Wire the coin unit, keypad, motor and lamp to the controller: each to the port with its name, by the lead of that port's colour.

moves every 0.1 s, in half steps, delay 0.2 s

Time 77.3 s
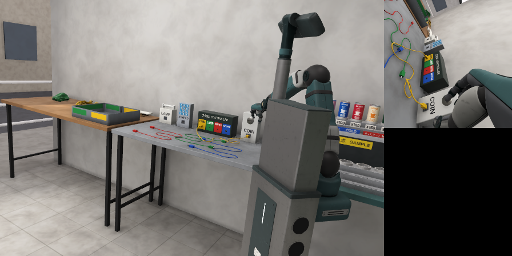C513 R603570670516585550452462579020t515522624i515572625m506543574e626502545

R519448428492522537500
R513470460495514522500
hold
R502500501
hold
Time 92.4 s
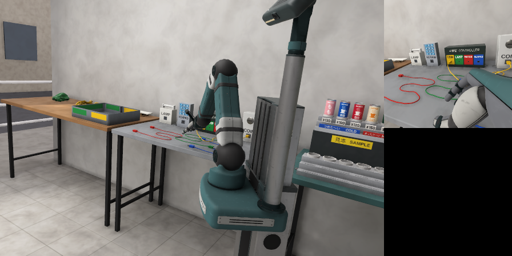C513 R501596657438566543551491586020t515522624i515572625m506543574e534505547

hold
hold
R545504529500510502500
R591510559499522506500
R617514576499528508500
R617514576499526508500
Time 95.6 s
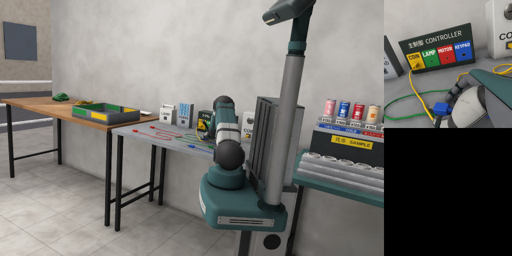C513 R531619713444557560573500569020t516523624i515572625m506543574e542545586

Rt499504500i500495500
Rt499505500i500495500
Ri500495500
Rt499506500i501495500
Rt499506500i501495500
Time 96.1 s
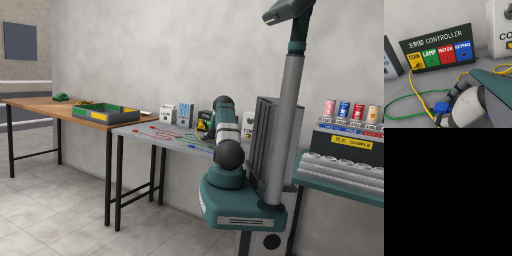C513 R530619713444557559573500569012t516526625i515564626m506543574e542545586

Rt499506500i500499500
Rt498507499
Rt498504499i500497500
Rt499514496i502486496m500500498
Rt500524491i504476491m500500497
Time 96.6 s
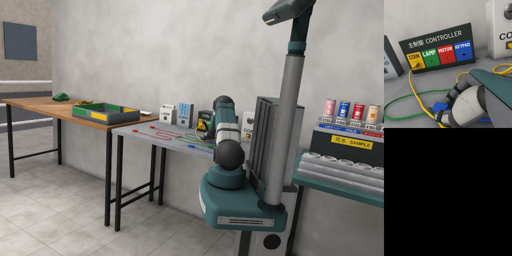C513 R530619713444557559573500569007t517530625i516562626m506543574e542545586

Rt502531487i506470486m500500497
Rm500500497
R500496500m500500497
R500486500m500500497
R500458500m500500497
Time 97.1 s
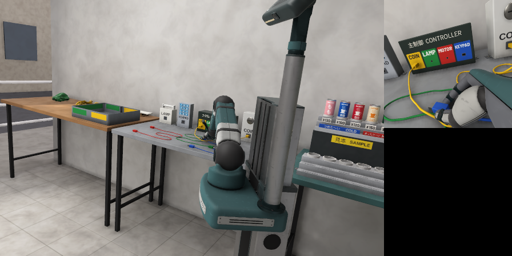C513 R531619713444557559573500569003t517533625i516559626m506544571e542545586

R500432500
R500416500m500500497
R500420500
R500448500
Rm500500497
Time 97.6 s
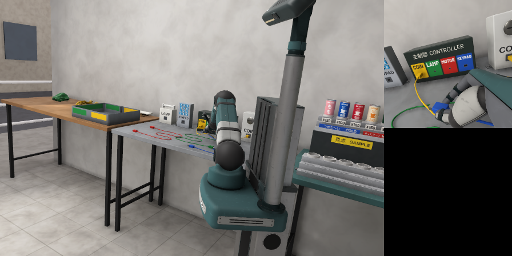C513 R531607713444557560573500569003t517533625i516559626m506544567e542539583

hold
hold
Rm500501499
B501500499
B504500497
B508500493
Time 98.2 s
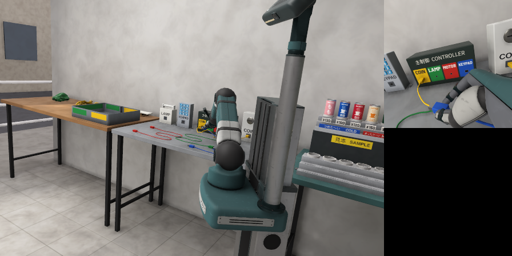C513 R531601713444558559573500569004t517533625i516559626m506544563e542536581

B514500489
B519500485
B524500481
B528499477
R502498500 B533499473
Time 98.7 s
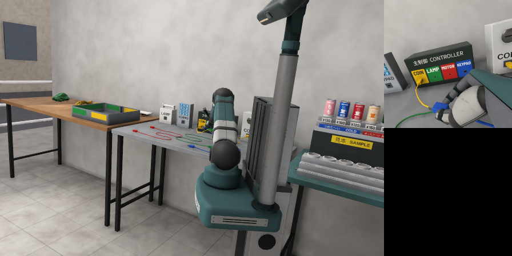C513 R531601713445557561574500567004t517533625i516559626m506545563e539536581

B538499470
B542499467
B546498463
B550498459
B554498457
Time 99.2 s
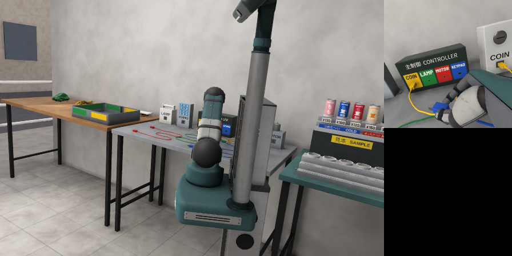C513 R534601715452558566581500559004t517533625i516559626m506545563e528536582

R500500500 B558498455
B561497451
B564497448
B567496446
B570496445
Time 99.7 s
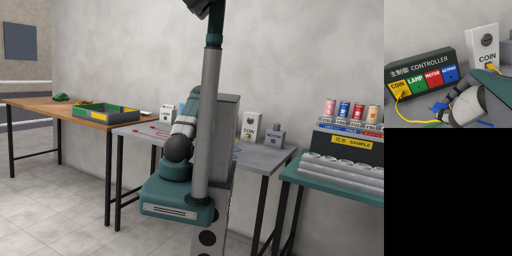C513 R538601716462557572588500547004t517533625i516559626m506545563e512536587

B572496443
B574496443
B575496440
B576495438
R502500499 B578495437
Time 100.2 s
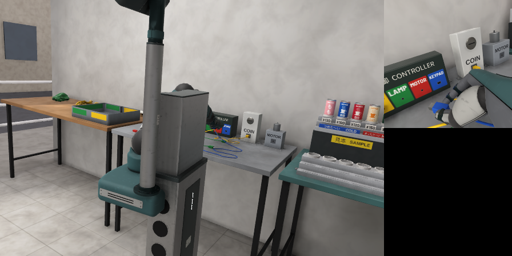C513 R545601717477558578596500528004t517533625i516559626m506545563e493536596

B579495438
B579495439
B579495437
B579495437
B579495438
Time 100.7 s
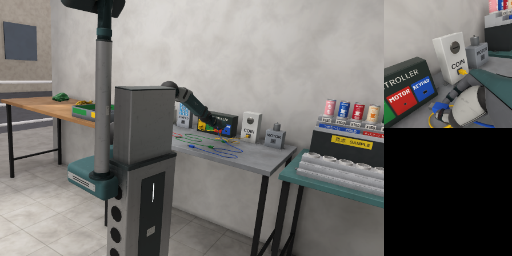C513 R553601717497558582600500504004t517533625i516559626m506545563e474536610

B578495439
B577495440
B575495441
B573496442
B571496445
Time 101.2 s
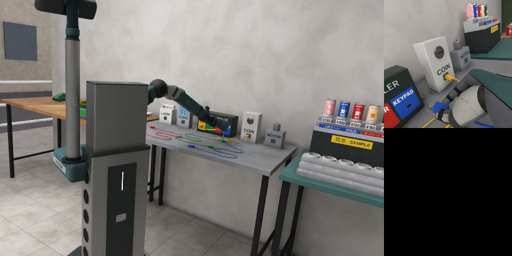C513 R560601715516558580598500481004t517533625i516559626m506545563e458536629

B569496446
B567496448
B564497451
B560497454
R500500500 B557497456
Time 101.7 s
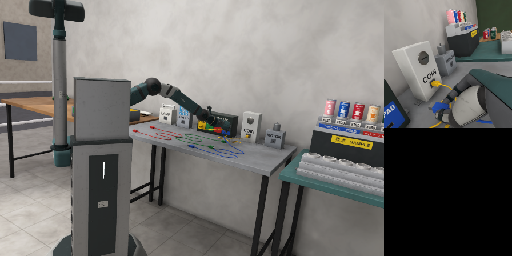C513 R565601711531558576593500463004t517533625i516559626m506545563e449536648

B553497459
R499500502 B549498464
B545498467
R500500500 B542499471
B537499474
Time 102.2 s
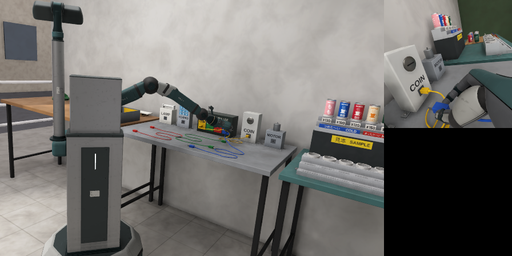C513 R569601708544558569584500446004t517533625i516559626m506545563e444536665

B532499478
B528499480
B523500485
R499500504 B518500489
B513500491
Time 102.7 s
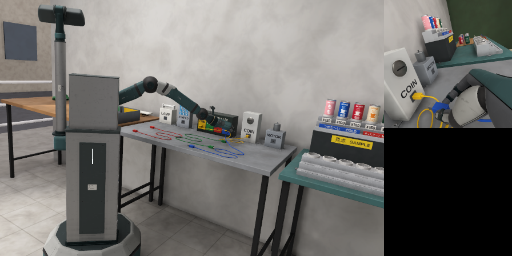C513 R571601705550558564579500438004t517533625i516559626m506545563e442536676

B508500493
hold
hold
hold
hold
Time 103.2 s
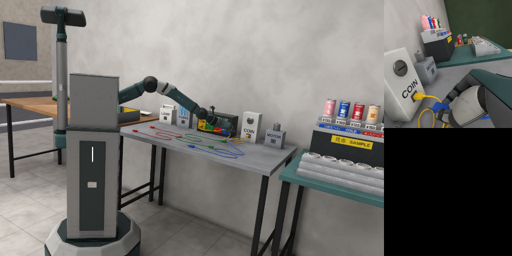C513 R572601707552558563577500436004t517533625i516559626m506545563e442536680

hold
hold
hold
hold
R484500517498496500500
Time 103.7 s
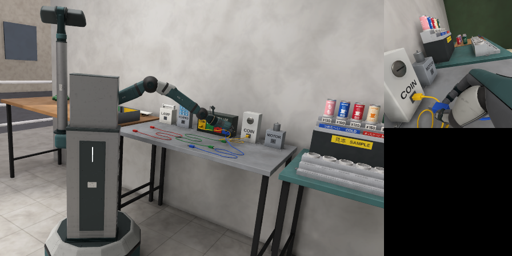C513 R572601706553557563577500436004t517533625i516559626m506545563e442536680

R466500534496492499500
R448500552495488497500
R439502563495486497500
R443510567494486499500
R457516565494486499500
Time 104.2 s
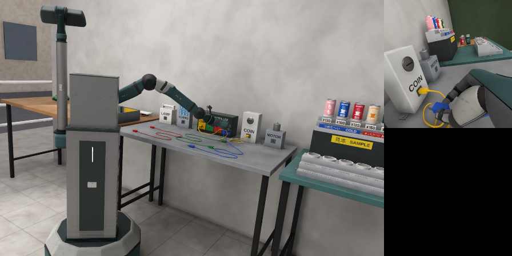C513 R567601711551558563579498439004t517533625i516559626m506545563e439532682

R480526553496490499500
R502534539498494500500
R510532529500496500500
R510524521
R506512511
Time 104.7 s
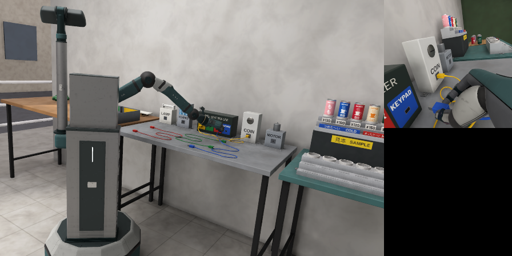C513 R557606726545560566585494448004t517533625i516559626m506545563e437530687

hold
R500500500500500500500
hold
R500498500
R505498507
R508498518500498500500
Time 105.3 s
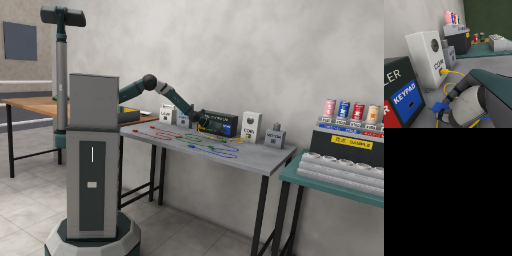C513 R559610729544560567586494449004t517533625i516559626m506545563e439534688

R514500528500496500500
R516500532498496500500
R514500530500496500500
R511498525
R510498519500498500500
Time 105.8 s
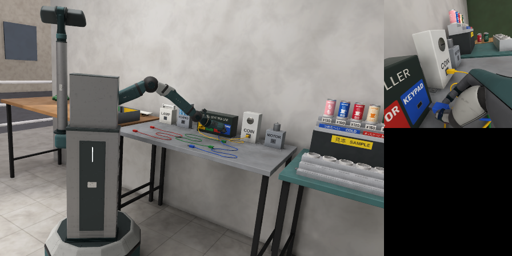C513 R562609735542561567587494451004t517533625i516559626m506545563e440537690

R509500514
hold
R502500502
hold
hold
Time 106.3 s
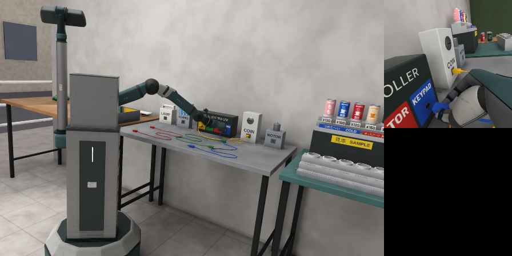C513 R564609738541561568588494452004t517533625i516559626m506545563e442540692

R502500502500500498500
R503500505502500498500
R503502507
R505500507
R504500509
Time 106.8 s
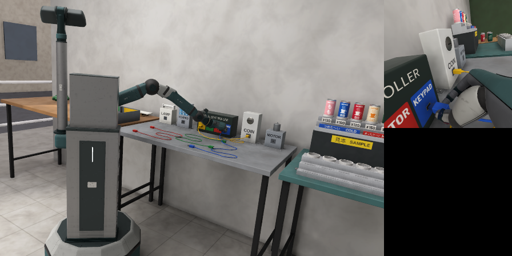C513 R564609739542560569588494452004t517533625i516559626m506545563e442540692

R506500510
hold
R503500505500500500500
hold
hold
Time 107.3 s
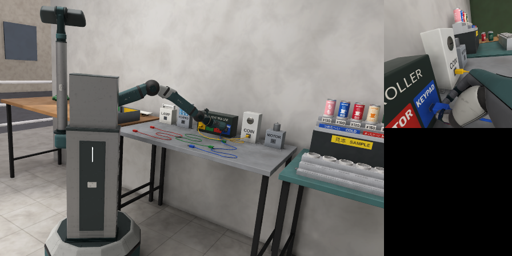C513 R565609740541559569588494452004t516533624i516559626m506545563e443542693

R505504515500498500500t504533485i507467483
R509504524
R509506533502496500500t504534485
R507502532
R507504532
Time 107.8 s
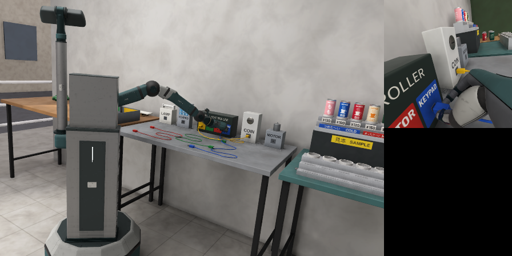C513 R566609742541559569588495453003t515534624i516560626m506545563e443543694

hold
R503504523
hold
hold
R501504523
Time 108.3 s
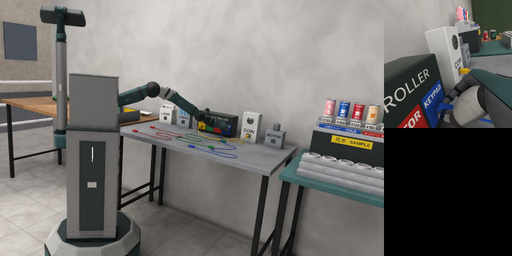C513 R567609744540559570588495453003t513535624i515561626m506545563e443545694

R500502527
hold
hold
R499502524
hold
R499502522
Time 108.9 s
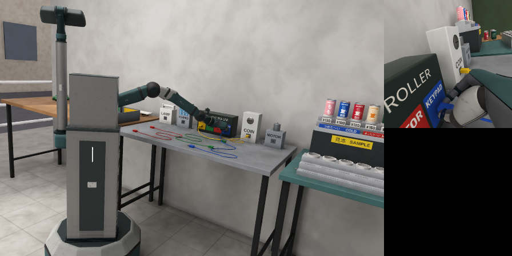C513 R567609744540559570588495453002t513536624i515562626m506545563e443545695

R499500516
R501500506
R500500500498500500500
R499498496
R499498496
R498498498500500498500
R498498498t504532484
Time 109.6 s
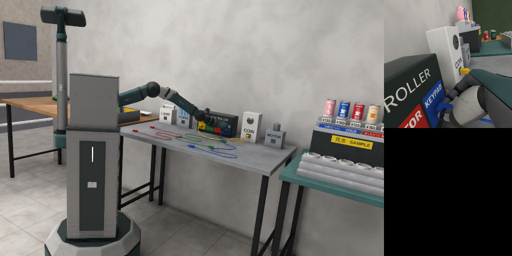C513 R567609744540560570588495453003t514536624i515562626m506545563e443544694

R498498498
Rt503525489i505473488
R498498498t501509497i501491497
R498498500t500499500i500501500
R495492497t500498500i499504500
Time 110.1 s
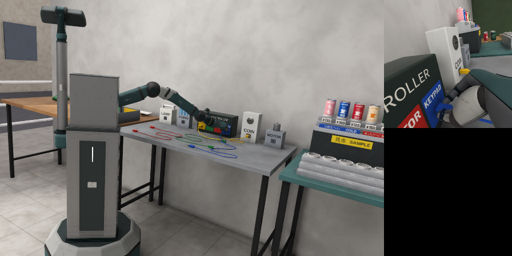C513 R567609744541559570588494453003t514534624i515561626m506545563e443544694

R490482490t500496500i499505500
R483468474498502498500t501488500i500512499m500498503
R472456459498504498500i500508499m500499507
R451458440498506500500t501493500m500499505
R432466428498506502500i500499500m500500506
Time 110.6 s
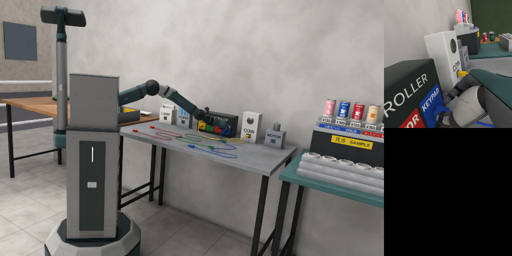C513 R565606741542559569588494453012t514529624i515567626m506544563e442540693

R412484424498506502500i500499500m500500505
R399500425500508502500m500500505
R394508424499508504500m500500502
R394510422501510504500m500500502
R394510422502510502500
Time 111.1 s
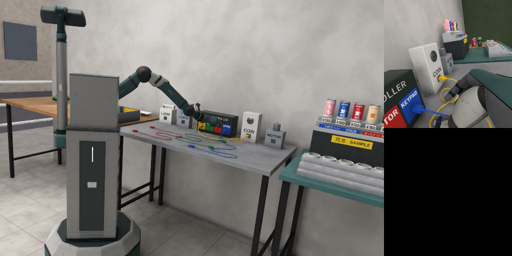C513 R547599723546560566585493448020t515522624i515572625m507543573e429521685

R392510422500510502500
R392510423499510504500
R395510426501512504500
R410508436502512502500
R429506450500508502500
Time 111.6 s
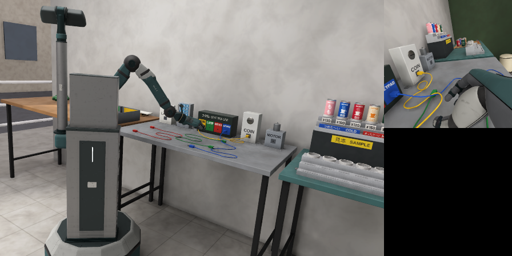C513 R520601703550560562580495440020t515522624i515572625m507543574e413507677

R461504471500506502500
R486504489
hold
hold
hold
